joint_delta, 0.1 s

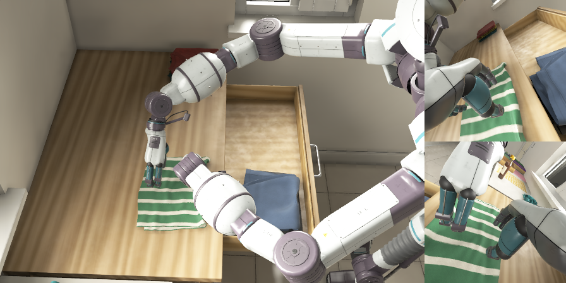R joints 93 29 -90 61 114 -52 -61, 848 -94 188, 1 1 -100, 20 98 1, 66, tips 22 15 153, 30 101 154, 6 101 154. L joints 84 28 -80 83 88 -52 -36, 724 -53 185, 0 -1 -100, -14 99 -1, 65, tips 21 -15 153, 30 -101 155, 6 -101 155. Torso joints 495. Base. Camera 682 1061 1618, -1 -67 -74, -100 1 1

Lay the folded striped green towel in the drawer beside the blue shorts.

R493472515458513461437500t500500500i500500500m500500500 L498480507468533475427501t500500500i500500500m500500500 B500500500
